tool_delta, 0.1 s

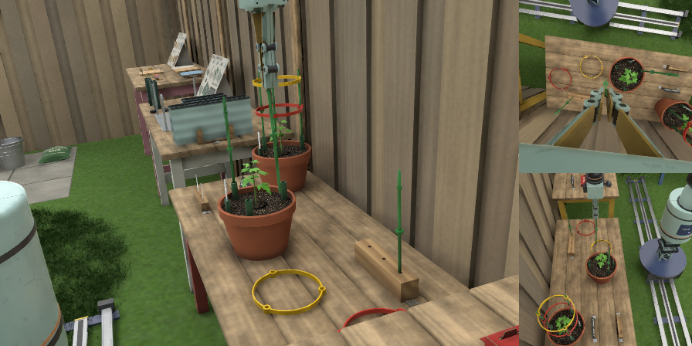R 9 173 1123, 2 100 0, -32 1 95, 6. Base. Camera 699, -3 35 94, 100 8 0

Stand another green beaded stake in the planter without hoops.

R544535499499502500494 B500500500
